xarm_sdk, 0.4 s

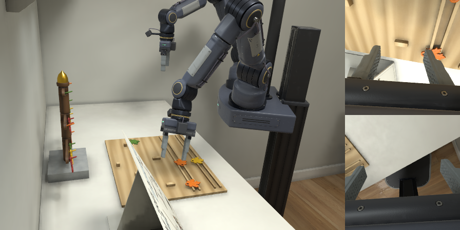R 446 3 286, 0 0 -100, 0 -100 0, 110. L 330 522 95, 6 40 -92, -92 -33 -20, 63. Base. Camera 252 1440 591, 9 -93 -36, -99 -12 6
right.set_servo_cartesian([446.1, 3.3, 286.5, 179.9, 0.1, -0.1])
right.set_gripper_position(850)
left.set_servo_cartesian([329.6, 522.1, 94.9, -167.5, 20.3, -66.1])
left.set_gripper_position(488)
base.move(0.0, 0.0, 0.0)

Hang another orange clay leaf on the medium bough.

right.set_servo_cartesian([446.0, 3.4, 286.3, 179.9, 0.0, -0.1])
left.set_servo_cartesian([261.7, 549.6, 67.1, -179.9, 20.0, -64.9])
